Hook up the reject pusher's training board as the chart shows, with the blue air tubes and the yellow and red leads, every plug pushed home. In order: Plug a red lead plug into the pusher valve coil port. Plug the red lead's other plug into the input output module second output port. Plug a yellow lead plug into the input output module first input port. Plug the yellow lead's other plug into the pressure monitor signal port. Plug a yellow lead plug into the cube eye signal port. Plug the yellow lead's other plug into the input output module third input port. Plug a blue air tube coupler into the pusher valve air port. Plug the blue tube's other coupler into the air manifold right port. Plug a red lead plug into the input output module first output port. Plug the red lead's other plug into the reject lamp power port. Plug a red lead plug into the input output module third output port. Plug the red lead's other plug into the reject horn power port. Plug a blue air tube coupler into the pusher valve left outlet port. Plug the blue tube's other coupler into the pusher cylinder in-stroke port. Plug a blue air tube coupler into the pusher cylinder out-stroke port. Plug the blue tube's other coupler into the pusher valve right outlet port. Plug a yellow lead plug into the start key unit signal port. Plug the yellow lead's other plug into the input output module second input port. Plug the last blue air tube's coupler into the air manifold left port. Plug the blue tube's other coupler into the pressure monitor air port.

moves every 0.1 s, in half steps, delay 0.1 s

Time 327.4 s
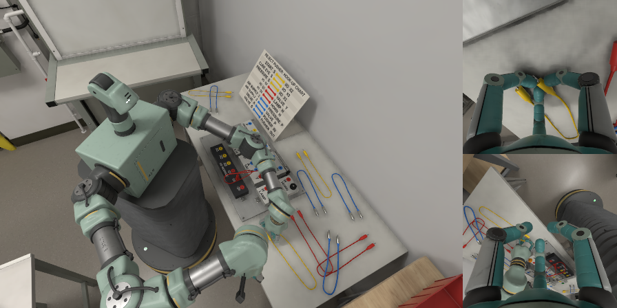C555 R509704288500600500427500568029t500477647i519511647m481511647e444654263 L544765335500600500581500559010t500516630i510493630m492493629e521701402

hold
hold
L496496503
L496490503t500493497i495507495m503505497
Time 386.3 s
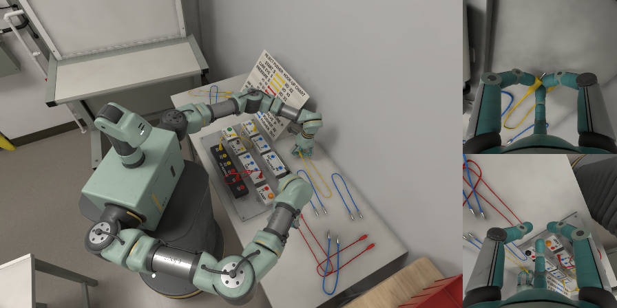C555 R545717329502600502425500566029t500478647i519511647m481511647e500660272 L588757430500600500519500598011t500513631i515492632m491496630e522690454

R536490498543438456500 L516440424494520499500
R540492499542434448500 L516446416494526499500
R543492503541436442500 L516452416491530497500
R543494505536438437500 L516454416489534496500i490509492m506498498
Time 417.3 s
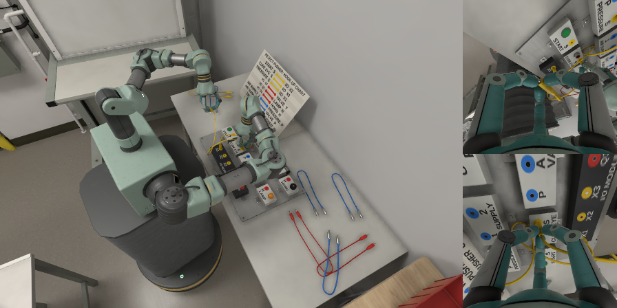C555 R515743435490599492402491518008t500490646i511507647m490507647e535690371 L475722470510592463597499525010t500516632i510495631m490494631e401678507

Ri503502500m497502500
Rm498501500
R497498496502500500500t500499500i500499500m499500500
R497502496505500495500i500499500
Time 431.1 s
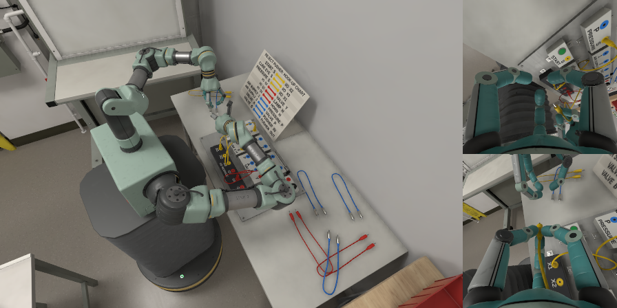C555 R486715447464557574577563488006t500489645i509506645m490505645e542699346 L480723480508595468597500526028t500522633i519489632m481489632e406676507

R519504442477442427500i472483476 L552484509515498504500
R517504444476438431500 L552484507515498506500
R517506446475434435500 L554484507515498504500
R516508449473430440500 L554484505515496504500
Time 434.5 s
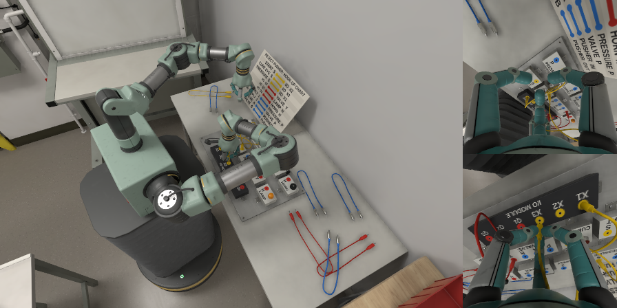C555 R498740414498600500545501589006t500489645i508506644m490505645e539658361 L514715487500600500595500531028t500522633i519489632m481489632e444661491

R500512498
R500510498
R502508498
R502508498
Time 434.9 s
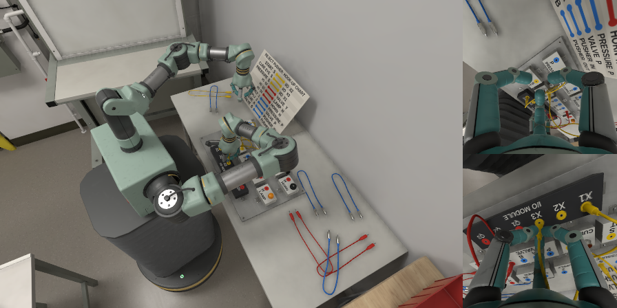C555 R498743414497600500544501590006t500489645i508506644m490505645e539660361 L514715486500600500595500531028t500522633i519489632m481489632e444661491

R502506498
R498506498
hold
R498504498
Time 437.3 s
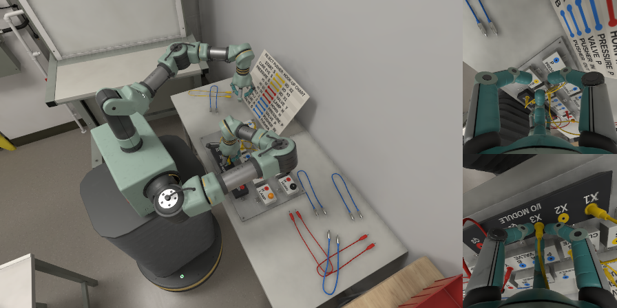C555 R498747414497600500544501590025t500479646i517510646m483510646e539663362 L514715487500600500595501531028t500522633i519489632m481489632e444661491

Rt500500501m499501501
hold
R500496498t500501500
R500492498
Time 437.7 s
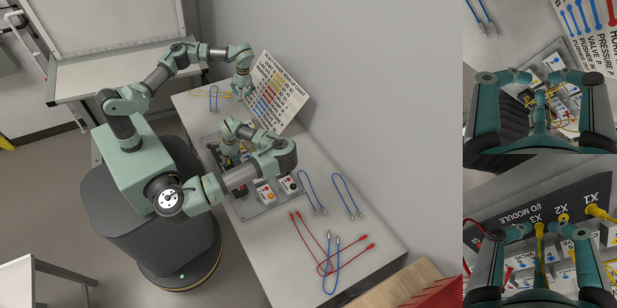C555 R498747414497600500544501590031t500477647i520512646m480512647e539663362 L514715487500600500595500531028t500522633i519489632m481489632e444661491

R500478498i499499500
R498460498
R498434498
R496412499
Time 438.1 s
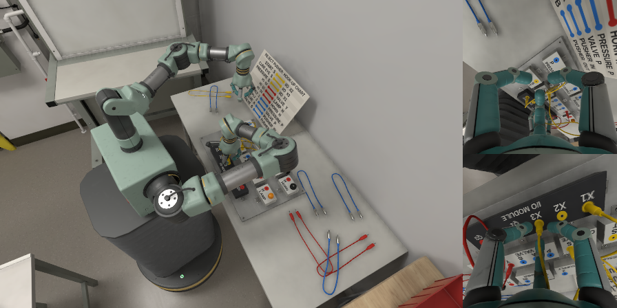C555 R498744414497600501545501590030t500478647i520511646m480512647e539661361 L514715487500600500595501531028t500522633i519489632m481489632e444661491

R482398503 L499490494
R463396508 L500488490
R440406516500500498500 L501502484502502498500
R424418521499500496500 L501526480502504498500
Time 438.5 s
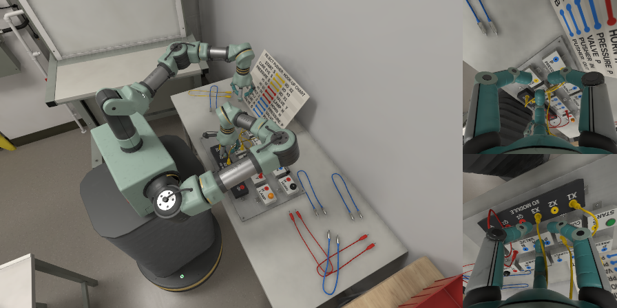C555 R495728415498600501545500590030t500477647i519511646m480512647e537651360 L515714486500600500595500531028t500522633i519489632m481489632e444660491

R426436521m501499499 L501550482
R438452519 L502558486500504500500
R461470511500500498500 L500552490
R480484503 L501538492
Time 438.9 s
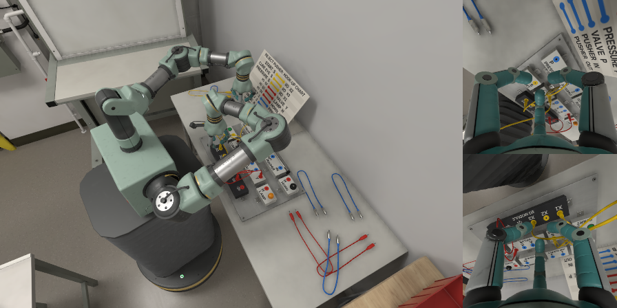C555 R484717419500600500544500590029t500477647i519511646m481511646e530643367 L515722483500600500596500529028t500522633i519489632m481489632e445664492

L499520494
hold
hold
R498498498
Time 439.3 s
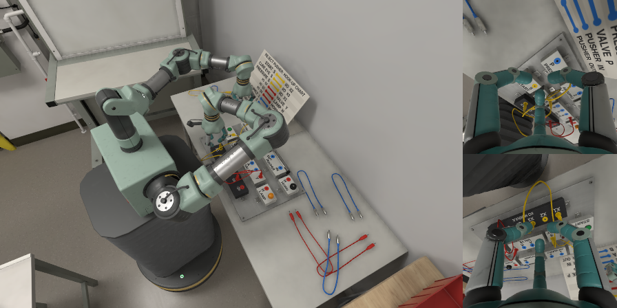C555 R482716419500600500544500590029t500477647i519511646m481511646e529641369 L515726483500600500596500528028t500522633i519489632m481489632e445667492

hold
hold
B500498499
B500490493
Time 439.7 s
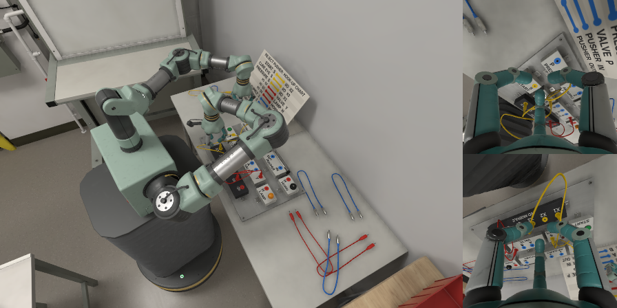C555 R482716419500600500544500590029t500477647i519511646m481511646e528641369 L515726483500600500596500528028t500522633i519489632m481489632e445667492

B499477484
B497463474
L508494485 B496451465
B496442458
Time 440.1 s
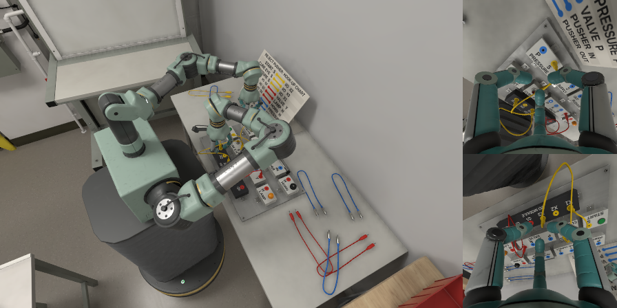C555 R490716408500600500549500587029t500478647i519511646m481511646e533641357 L526726469500600500597500523028t500522633i519489632m481489632e455667483

B495437455
B495437455
B495440458
B496447463
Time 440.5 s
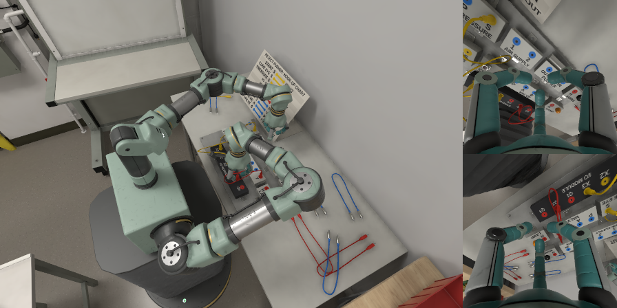C555 R508716374500600501560500580029t500477647i519511646m481511646e543641321 L552726430500600501599500511028t500522633i519489632m481489632e481667456

B497458470
B498471479
B499486489
B501491493
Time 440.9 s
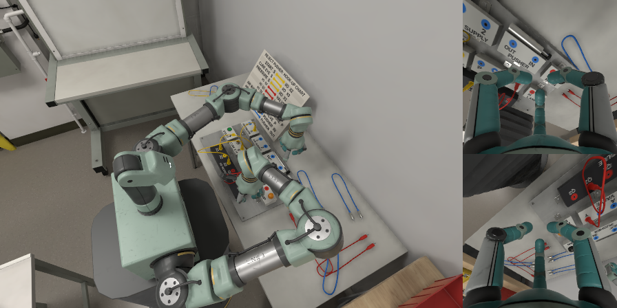C555 R516716352500600501566499575029t500477647i519511646m481511646e547641295 L564725405500600501600500503028t500522633i519489632m481489632e497667434

B504484488
B506470479
B508456470
B510445462
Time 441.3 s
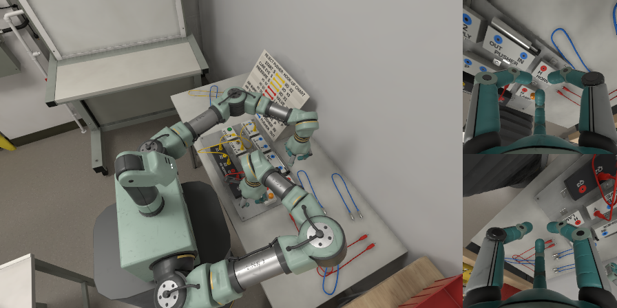C555 R520716345501600499569500572029t500478647i519511646m481511646e550641284 L571726396501600499600499499028t500522633i519489632m481489632e505668426

B511439457
B512437456
B511439457
B510445461
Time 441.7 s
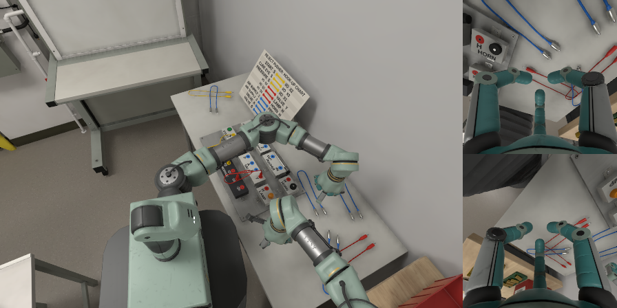C555 R536716309500600501577500563029t500477647i519511646m481511646e557641249 L593726353500600501599500487028t500522633i519489632m481489632e529667395

B508454467
B507465475
B504479485
hold
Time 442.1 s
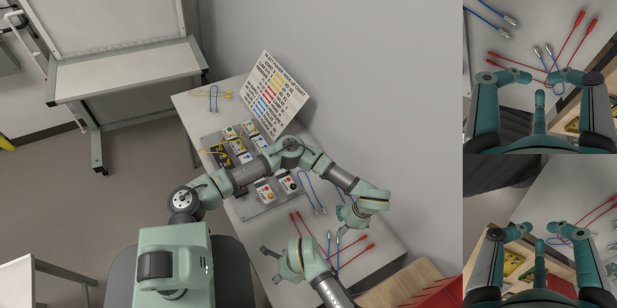C555 R544716285500600501583499556029t500477647i519511646m481511646e559641221 L604725324500600501598500478028t500522633i519489632m481489632e545667369

hold
hold
hold
hold
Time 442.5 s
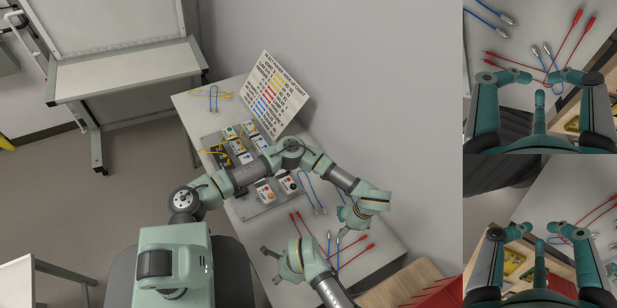C555 R543716286500600500583500556029t500477647i519511646m481511646e559641219 L603726325500600500598500478028t500522633i519489632m481489632e547667367

hold
hold
hold
hold
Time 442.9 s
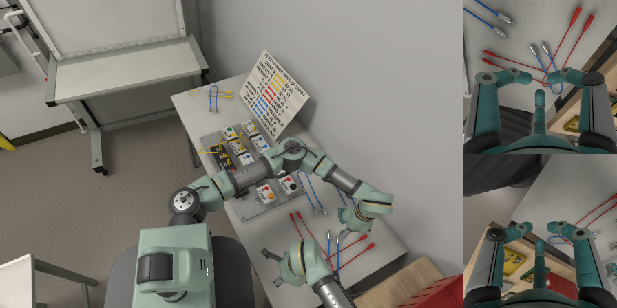C555 R544716284500600500583500556029t500477647i519511646m481511646e559641218 L604726323500600500597500478028t500522633i519489632m481489632e547667366

L507502503
L515506504
R499498496 L525510506500502500500
L526510508
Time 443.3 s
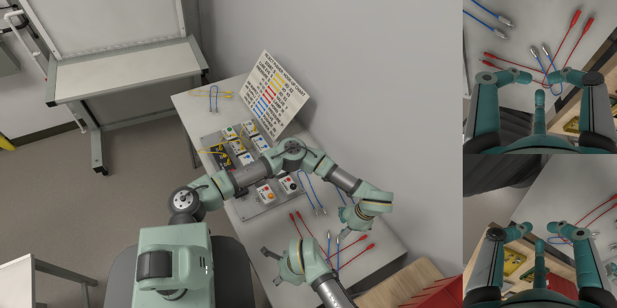C555 R544716285500600500583500556029t500477647i519511646m481511646e559641219 L605727324500600500597500478028t500522633i519489632m481489632e547668366

L519506507
L511502502
hold
hold
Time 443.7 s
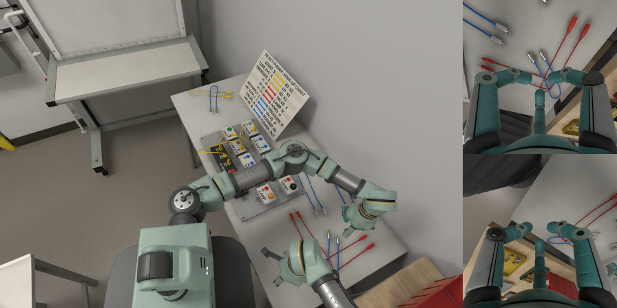C555 R544716285500600500583500556029t500477647i519511646m481511646e559641218 L609728326500600500597500477028t500522633i519489632m481489632e549669363

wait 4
L497496496
hold
hold
L498510498
L497528496500502500500
L497558496500504500500
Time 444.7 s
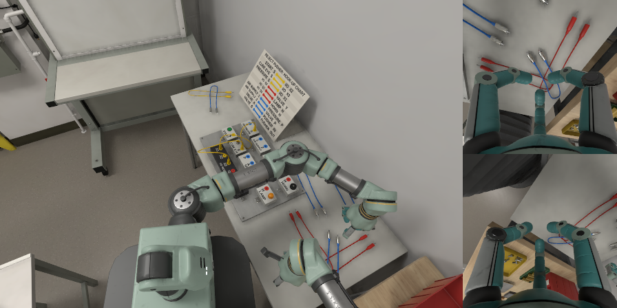C555 R544716285500600500583500556029t500477647i519511646m481511646e559641218 L609729325500600500597500477028t500522633i519489632m481489632e549669363

L497582494500506500500
L497604494
L497614494500504500500
L497610494
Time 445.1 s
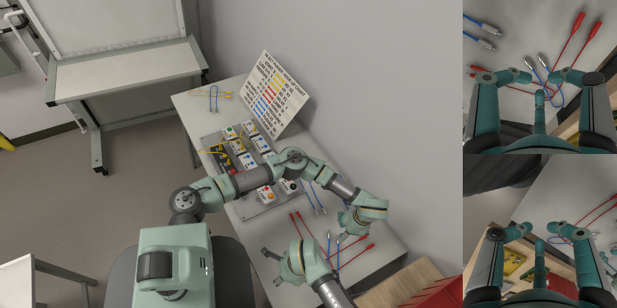C555 R544716285500600500583500556029t500477647i519511646m481511646e559641218 L609743325500600500597500474028t500522633i519489632m481489632e549676363

L497600494
L497582496
L498566498
L498546498
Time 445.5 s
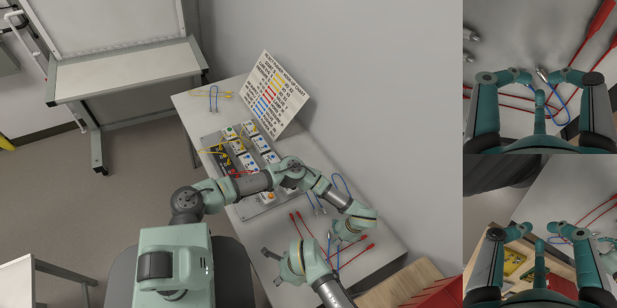C555 R544716285500600500583500556029t500477647i519511646m481511646e559641218 L609760324500600500596500473028t500522633i519489632m481489632e549687361

L498532498
L498516498
hold
hold
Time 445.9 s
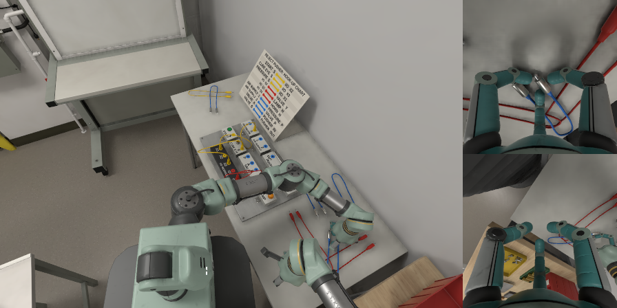C555 R544716285500600500583500556029t500477647i519511646m481511646e559641218 L609765324500600500596500474028t500522632i519489632m481489632e549691359

Lt500497501i497502501m503502501
Lt500496501m504502501
Li496502501
Lt500496500i496502500m504502500
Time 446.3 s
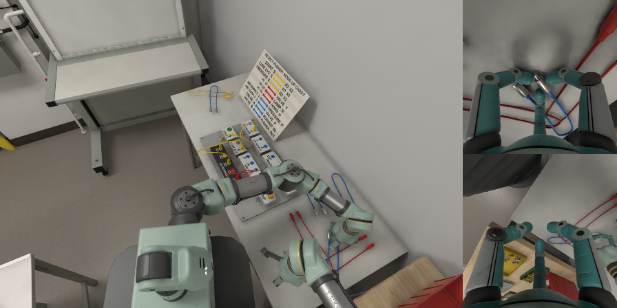C555 R544716285500600500583500556029t500477647i519511646m481511646e560641218 L609765324500600500596500474022t500519632i517490632m484490632e549691359

Lt500496500i496502500m504502500
Lt500501500i500501500m500501500
Lt500499499i497503498m503502498
Lt500496497i493505495m506504495
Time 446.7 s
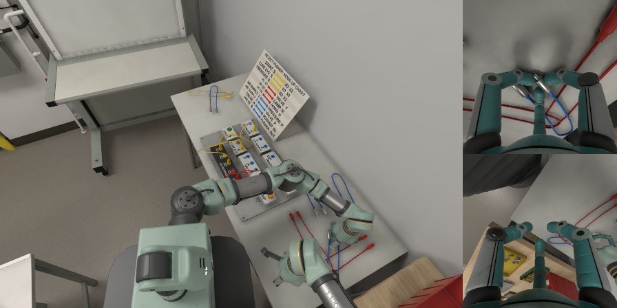C555 R544716285500600500583500556029t500477647i519511646m481511646e559641218 L609765324500600500596500473017t500517632i514491632m486492632e549691359

L496502499t500493496i490506494m509506494
Li492506494m506505495
Lt500492497i495505497m505505498
Lt500493497
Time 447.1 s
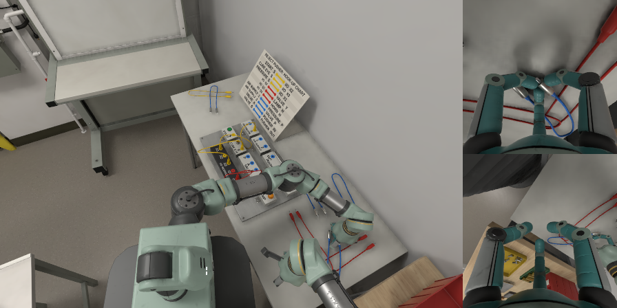C555 R544716285500600500583500556029t500477647i519511646m481511646e559641218 L610765324500600500596500473010t500517631i509493629m491493629e549691359

Li497505498m503505498
Li497506497
hold
hold
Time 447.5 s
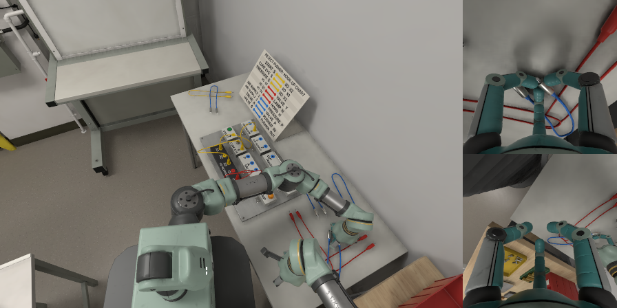C555 R544716285500600500583500556029t500477647i519511646m481511646e559641218 L609765324501600500596499473010t500516631i509494630m491493630e549691359

L496496499
L496490499t500493496i497506497m502506497
L496482499
L496472499t500492495m502507497
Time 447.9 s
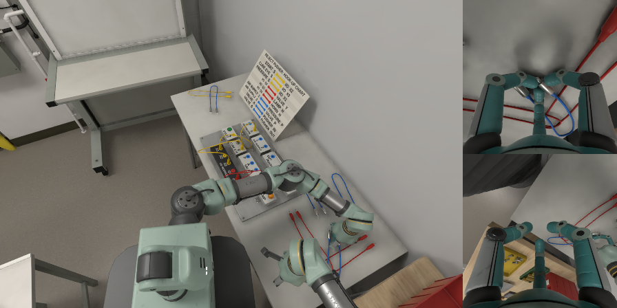C555 R544716285500600500583500556029t500477647i519511646m481511646e559641218 L609765324500600500596500473009t500516632i509494630m491494630e549691360

R500496498502504500500 L493456497
R502494498506510501500 L489442496
R513488496515530508500 L478436490498500500500
R523484494525552514500 L464438482494498501500
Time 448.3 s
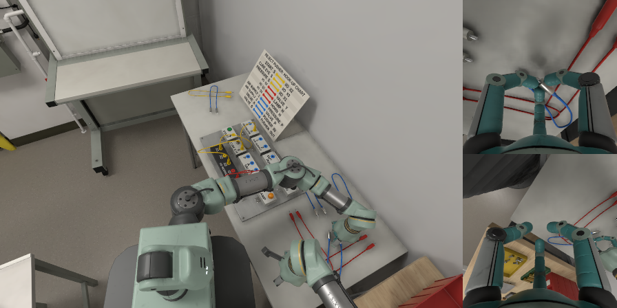C555 R544716285500600502585499553029t500477647i519511646m481511646e560642218 L608758324500600500596500473009t500516632i509494630m491494630e549688361

R535480492534570521500 L453446476489496504500i498506498m502506498
R539478491537580526500 L447452473483492507500
R543478493538584534500 L442458471479490510500
R544478495537584538500 L440460472477490510500
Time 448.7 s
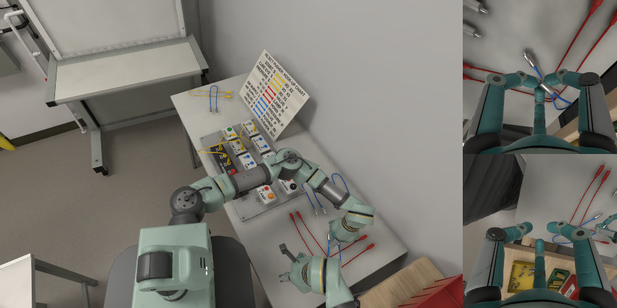C555 R550713285493597522598503517029t500477647i519511646m481511646e561649205 L601749320498600493597500476009t500516632i509494630m491494631e547683367

R544480497534582545500 L438464472475490510500
R542482497533578549500 L438464472475488510500
R544486497530576556500 L438468472474488513500t500491494i499506497m501507497e477524532
R544490497528572560500 L438468470472488515500e473530533
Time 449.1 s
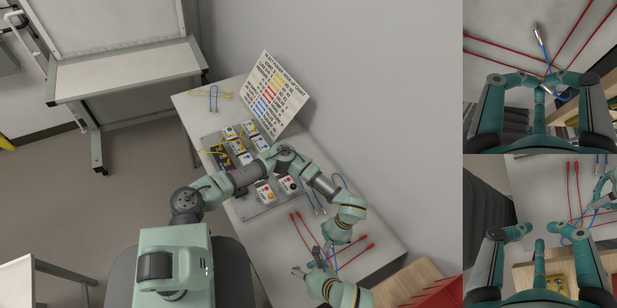C555 R557710285484588546592530474029t500477647i519511646m481511646e561661190 L591744315494598480598503482009t500516632i509495630m491494631e543684374

R546494498527570564500 L436468468470488515500
R547498500526566567500 L434468469470486517500i500506499
R547508504524562571500 L432468469468486518500
R546518508523556573500 L430468467467486520500
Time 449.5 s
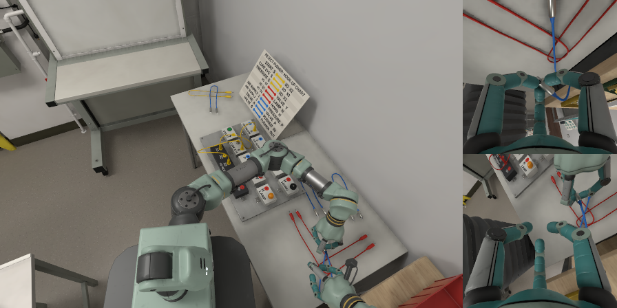C555 R565709285477572566558564451029t500477647i519511646m481511646e559675181 L581739309488592463599509489010t500517632i509495630m490494631e538689380

R543538515519546564500 L432470469467488520500
R538556520514532548500 L436472470471488519500
R524564522509518529500 L454480477478492514500
R512562520 L469488487485494509500
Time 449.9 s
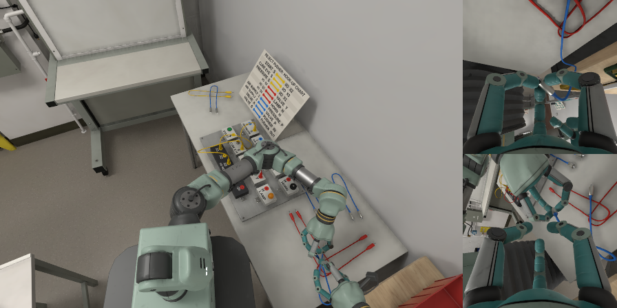C555 R572715288473555579519583448029t500477647i519511646m481511646e557689179 L570734304481582446598518494010t500517632i509495630m490494631e532695385

R500544514
R497526509500502500500
R497510505 L496496499
L498496498i501506500
